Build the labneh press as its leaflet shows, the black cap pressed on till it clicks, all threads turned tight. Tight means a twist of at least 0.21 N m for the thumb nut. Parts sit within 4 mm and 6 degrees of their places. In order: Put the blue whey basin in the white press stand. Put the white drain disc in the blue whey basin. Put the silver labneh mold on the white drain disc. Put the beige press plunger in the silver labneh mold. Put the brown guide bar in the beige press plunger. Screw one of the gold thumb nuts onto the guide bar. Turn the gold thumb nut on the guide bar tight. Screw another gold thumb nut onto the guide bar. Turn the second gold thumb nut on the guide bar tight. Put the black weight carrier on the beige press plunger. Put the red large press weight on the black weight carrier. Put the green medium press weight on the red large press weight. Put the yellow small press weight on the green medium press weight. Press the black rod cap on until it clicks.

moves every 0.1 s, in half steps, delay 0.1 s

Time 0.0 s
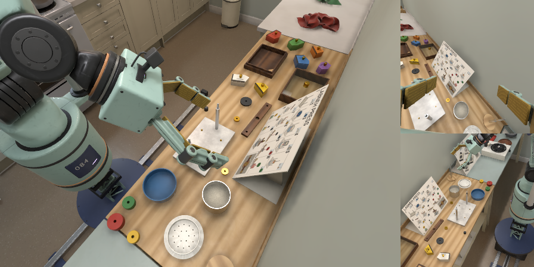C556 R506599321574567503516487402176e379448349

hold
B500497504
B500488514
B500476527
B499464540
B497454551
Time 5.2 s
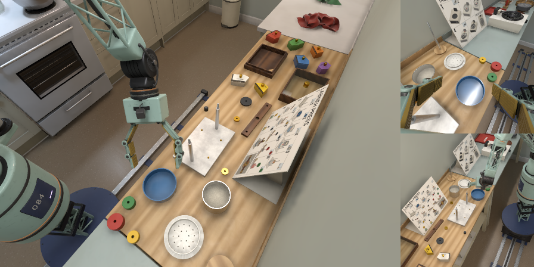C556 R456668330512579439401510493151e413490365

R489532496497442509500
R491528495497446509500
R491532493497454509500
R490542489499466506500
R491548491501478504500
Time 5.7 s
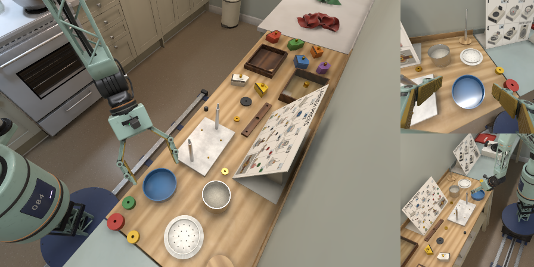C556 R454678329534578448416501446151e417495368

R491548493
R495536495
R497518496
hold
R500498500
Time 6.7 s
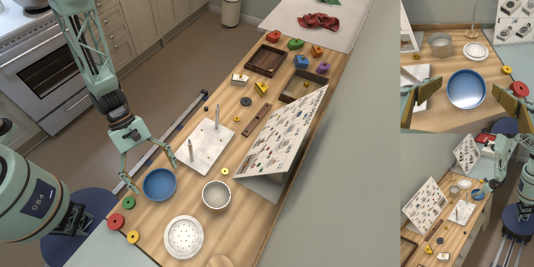C556 R453690327536579451420500440151e427507371

R498542500
R500534502
R500520500
R500508500
hold
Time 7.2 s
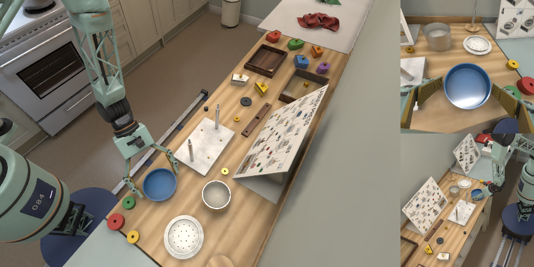C556 R453699327537579450420500440151e433515375

hold
R500500500502500500475
hold
hold
hold
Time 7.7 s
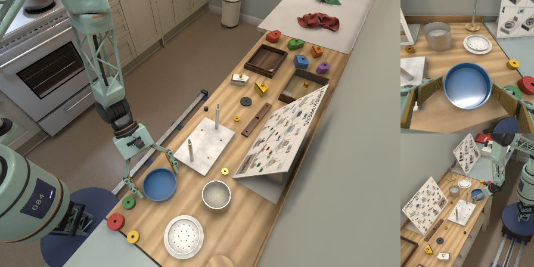C556 R453699327537579451420500440146e433515374

hold
hold
hold
hold
R503480504
R504462512500498500500
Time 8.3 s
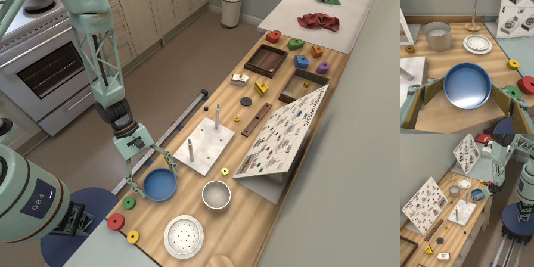C556 R453698327537579451420500440134e432513374

R506454538500496500500
R509460567498492500500
R508466588498490500500
R507472596500488498500
R512480597500486498500
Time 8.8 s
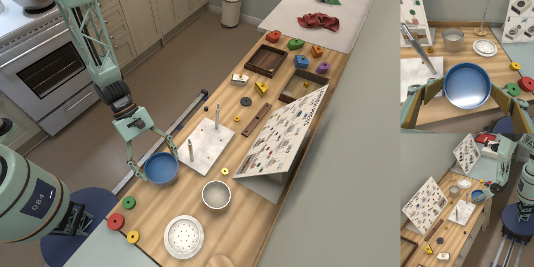C556 R455688345540579453425500434134e417503382

R520484596502484500500
R537488589502484500500
R552488581502484500500
R570492570502484500500
R582494556504484499500
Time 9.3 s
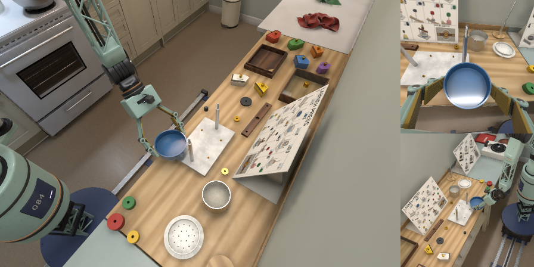C556 R466684369545579458434498425134e410502390

R592498540504484497500
R595500525503484495500
R597506511503486495500
R591508500501488496500
R572508493
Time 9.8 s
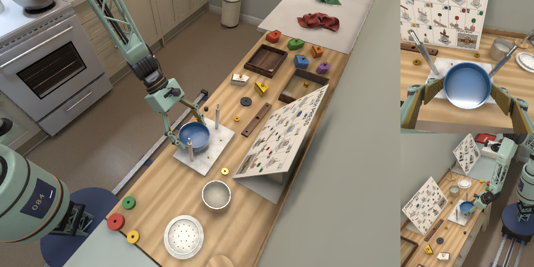C556 R491686375549580465443498418134e419507384

R547508488
R523504490
hold
hold
hold
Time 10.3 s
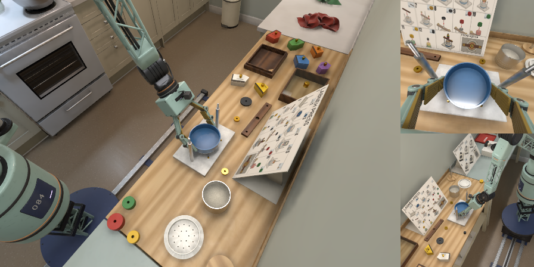C556 R497687374551579466445500417134e423509382

hold
hold
R500510498
R500520498
R500522500
R498516500
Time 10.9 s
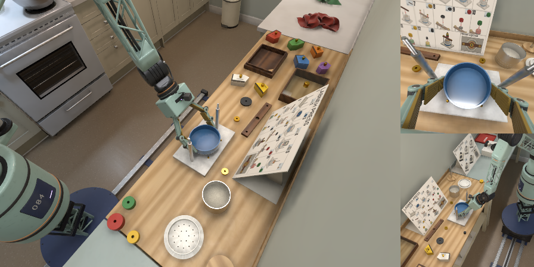C556 R498690374551579465444500417134e424511383

R498514500
R500516500502500500510
hold
R500502500
hold
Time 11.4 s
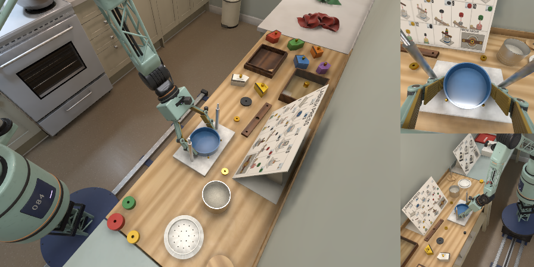C556 R497693374551579466444501417143e426514384

hold
hold
R487480508
R474462514
R457454511
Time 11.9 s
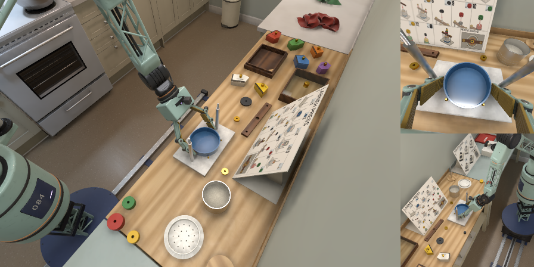C556 R496691375551579466444501417145e422510384

R447462496
R431468473498502500500
R419474450498506500488
R418480434498508500500
R423484423
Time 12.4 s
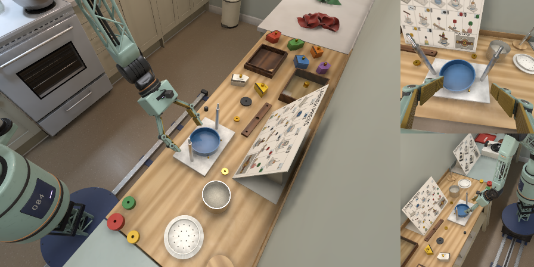C556 R478681368552578466443502418145e413499382

R433488413496506503500
R444490406496508501500
R457492399496510501500
R471496395
R484498389494508501500
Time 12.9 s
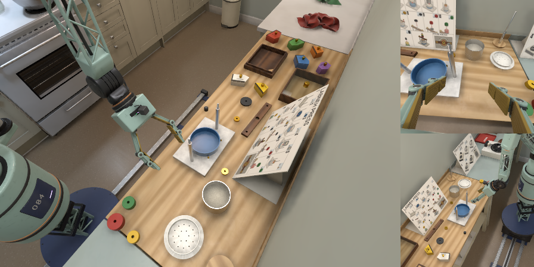C556 R462678344551578463440502420133e415494370

R492498390496508501500
R505500392496508501500
R513502391496508499500
R519506394496508499500
R526508395496506499500
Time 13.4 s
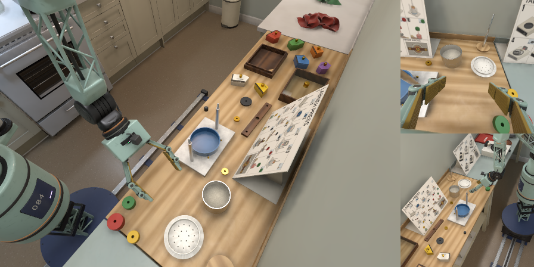C556 R463678314549577459435501424133e426495347

R534510397496506499500
R541514402497506496500
R546518408
R549522415498504498500
R544520436498502498500
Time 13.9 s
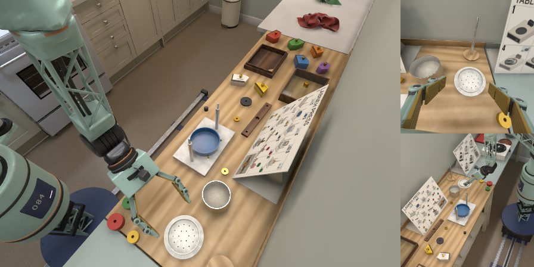C556 R473682287547577457432500427133e436499322

R532516460
R518508483
R508502497
hold
hold
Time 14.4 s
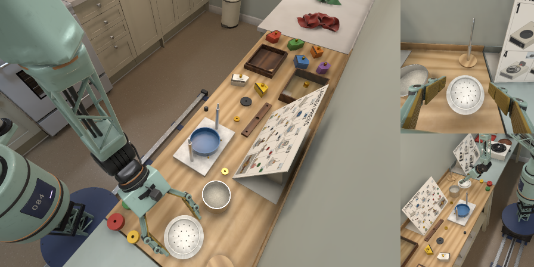C556 R479685279547576456432500427133e438502317

R500516500
R498532500
R500540500
R500538500
R500534500
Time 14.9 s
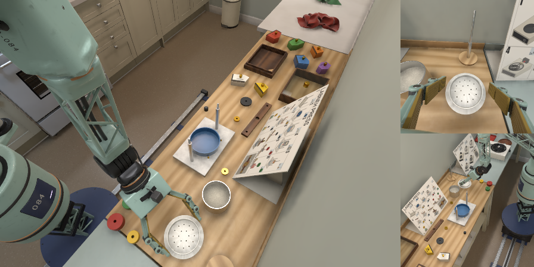C556 R479691279547576455432500427133e445510317

R500526500
R498512500
hold
hold
R500500500500500500473
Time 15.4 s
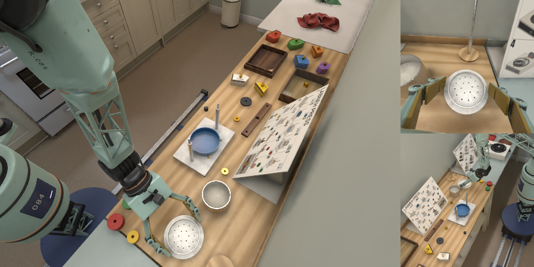C556 R479696279548576455432500427133e447514317

hold
hold
hold
hold
hold
